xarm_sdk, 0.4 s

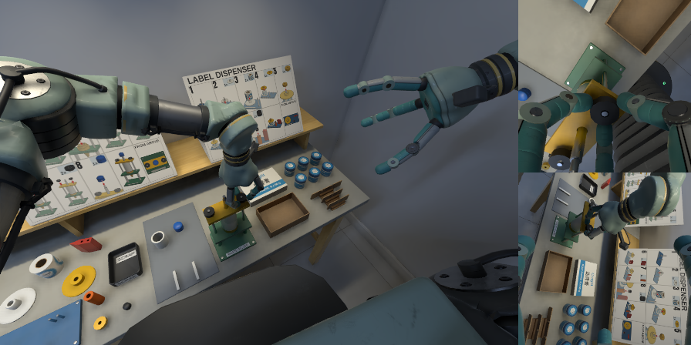R 338 -329 1272, 38 71 -60, 90 -15 40, 142, tips 0 -82 147, 71 41 147, -71 41 147. L 445 -99 1022, 0 0 -100, -27 -96 0, 29, tips 0 23 146, 18 -12 146, -19 -11 146. Base. Camera 100 -30 1500, 64 -23 -73, -34 -94 0
right.set_servo_cartesian([337.6, -329.3, 1272.0, 146.2, -44.2, 105.6])
right.set_gripper_position(850)
right.move_thumb(0.0, -81.8, 146.7)
right.move_index(70.7, 40.7, 146.7)
right.move_middle(-70.7, 40.7, 146.7)
left.set_servo_cartesian([444.9, -99.4, 1021.8, -180.0, 0.0, -15.4])
left.set_gripper_position(172)
left.move_thumb(0.0, 22.9, 146.1)
left.move_index(18.3, -11.9, 146.1)
left.move_middle(-19.2, -11.3, 146.0)
base.move(0.0, 0.0, 0.0)

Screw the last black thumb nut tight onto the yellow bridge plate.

right.set_servo_cartesian([337.9, -329.4, 1271.8, 146.2, -44.1, 105.6])
left.set_servo_cartesian([445.3, -99.0, 1021.0, -179.9, 0.1, 39.0])
left.set_gripper_position(167)
left.move_thumb(0.0, 22.5, 145.9)
left.move_index(17.6, -11.7, 145.8)
left.move_middle(-19.5, -11.0, 145.8)
base.move(0.1, -0.2, 0.0)
